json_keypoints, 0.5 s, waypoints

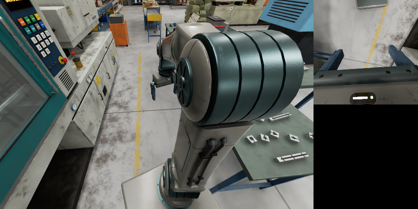R 399 -102 339, 0 0 -100, 0 100 0, 110. Base. Camera -3 119 735, 64 -28 -72, -40 -92 0
{"arm": {"points": [398.6, -101.6, 458.7, 398.6, -166.8, 338.7, 398.8, -36.8, 338.6]}, "base": [0.0, 0.0, 0.000]}

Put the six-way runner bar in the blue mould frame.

{"arm": {"points": [398.9, -102.6, 458.4, 398.9, -167.7, 338.4, 399.0, -37.7, 338.3]}, "base": [91.8, -14.4, -0.324]}
